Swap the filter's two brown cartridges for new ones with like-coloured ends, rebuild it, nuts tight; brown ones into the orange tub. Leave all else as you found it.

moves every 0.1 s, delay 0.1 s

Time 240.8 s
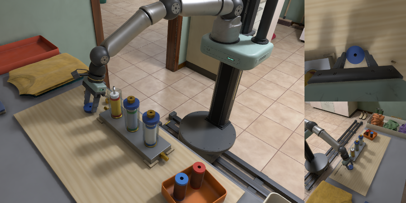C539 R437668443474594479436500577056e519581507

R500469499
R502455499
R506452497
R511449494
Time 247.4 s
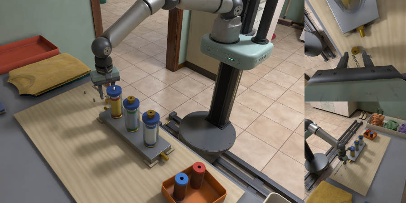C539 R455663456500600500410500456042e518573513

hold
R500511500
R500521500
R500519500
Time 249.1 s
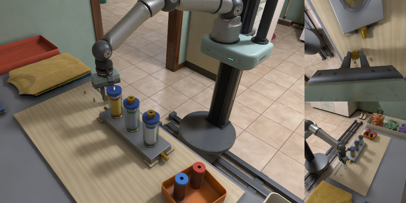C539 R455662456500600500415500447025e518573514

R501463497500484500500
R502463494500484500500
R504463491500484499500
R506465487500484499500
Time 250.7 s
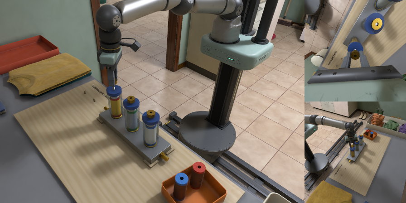C539 R468626427497600497489497401025e530572495

hold
hold
R500502500
R500504500
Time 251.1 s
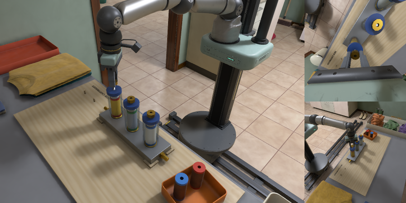C539 R468626427497600497490497401025e530572496

R499505500
R500505500500500499500
R500504500
R500504500
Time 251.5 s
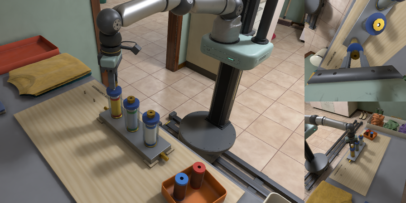C539 R468628427498600497489497401025e530573495

R500505500
R500504500
R501503500
hold
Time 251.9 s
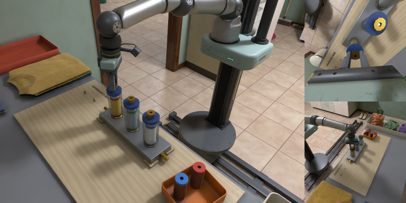C539 R468629427498600497490497401025e530574495

hold
R501501500500523499500
R501502500499546499500
R501502500499553498500
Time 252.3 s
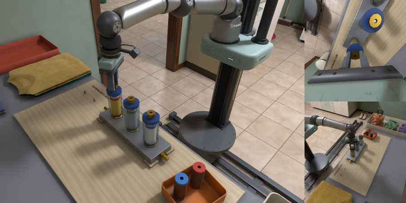C539 R468629427497600498457497410025e530574495

R501502500498554498500
R501502500498554499500
R501502500498555499500
R501502500498555498500
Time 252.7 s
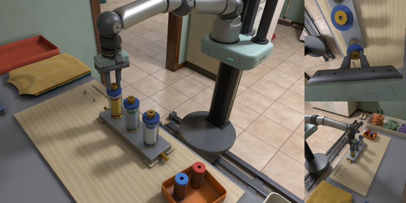C539 R468629427497600498402497479025e531573494

R500502500498555498500
R500501500498555499500
R500501500499554499500
R500501500499554499500
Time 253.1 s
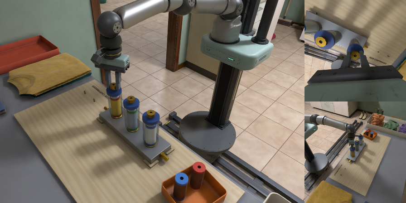C539 R468629427497600498412498548025e531573494

R500501500498555499500
R500501500498554498500e499501502
R500501500498554498500
R500501500498554498500
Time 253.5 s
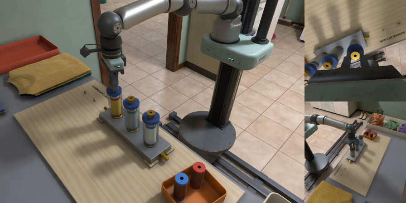C539 R468630427497600499476500597025e532573493

R500501500498554499500
R500501500497554499500
R500501500497554499500
R500501500498554499500
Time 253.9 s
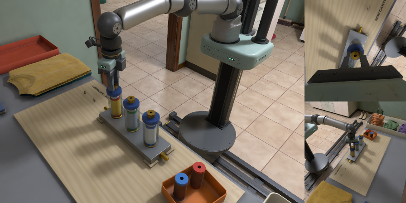C539 R468630427497600499555502584025e532574492

R500501500498554499500
R500501500498554499500
R500501501498554499500
R500501501498554499500
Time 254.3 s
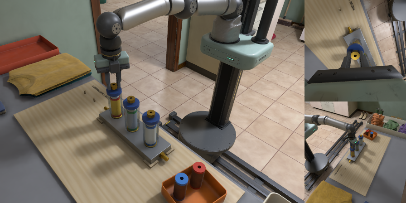C539 R468630427498600499598502518025e533575492

R500501501498550499510
R501501501499531499500
R500500500499511500500
R500500499500502500500
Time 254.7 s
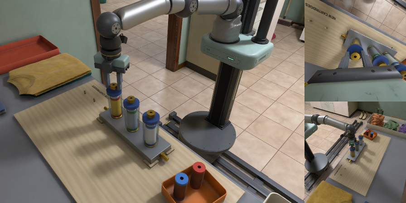C539 R468630427498600498595501470035e533573492

R500500500500497500500
R500501499500477500500
R500499500501457501500
R500501500501449501500
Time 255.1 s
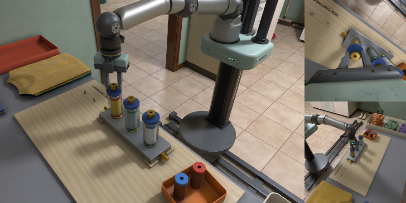C539 R468630427498600498600502502035e533574492

R500500500501448501500
R500500500501447501500
R500500500501447501500
R500500501501447501500
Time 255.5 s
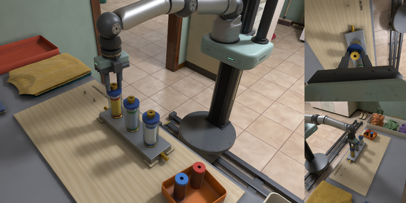C539 R468630427498600498568503573035e532573492

R500499501501447501500
R500499500501447501500
R500500499501447501500
R500500500501448502500
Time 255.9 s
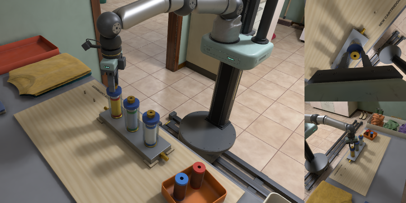C539 R468630427498600498494502600035e532573493

R500500500501448501500e497501504
R500499500502447501500
R499501500502447501500
R501500500501447501500
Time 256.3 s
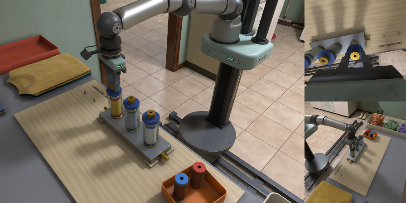C539 R468630427498600498425499566035e531574494

R500500501501447501500
R500500500501447501500
R500500499501447501500
R500500500501448501500
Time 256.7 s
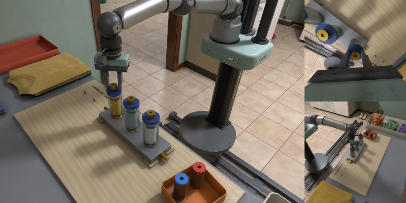C539 R468630427498600497400498491035e530573495

R500501500501448501500
R500500500501447501500
R500500500501447501500
R500499500501447502500
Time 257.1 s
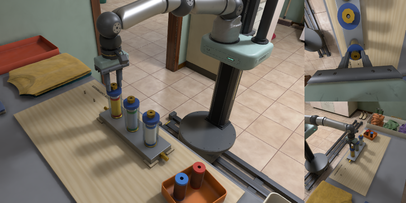C539 R468630427499600498437497422035e530574495

R500499500501447502500
R500499500501447501500
R500501500502448501500
R500500500501447501500
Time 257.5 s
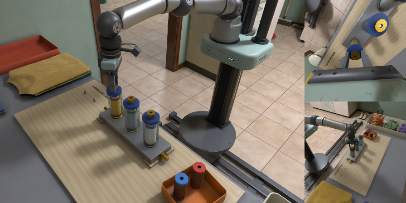C539 R468630427498600498512498401035e530574495

R500499500501451501500
R499500500501469501500
hold
hold
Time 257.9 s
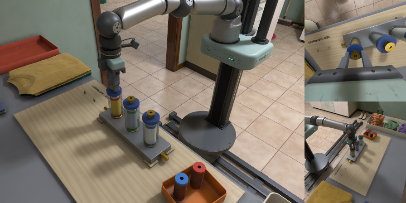C539 R468630427498600498556500417035e530575495

hold
R500501500500500500481
hold
R500500500
